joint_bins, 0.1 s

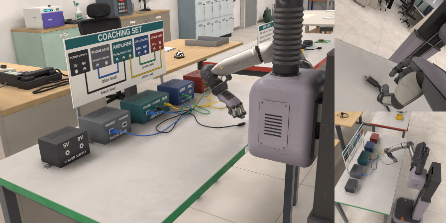R joints 128 67 34 97 118 105 48, 337 -355 39, -10 -24 -97, -92 40 0, 12, tips 14 22 91, 14 57 91, 5 37 62, -8 34 56. Torso joints 678. Base. Camera -224 855 546, 56 -76 -34, -82 -58 -6

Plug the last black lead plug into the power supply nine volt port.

124 128 127 127 126 124 125 40 128 128 128 128 128 128 128 128 128 128 128 128 128 128 128 128
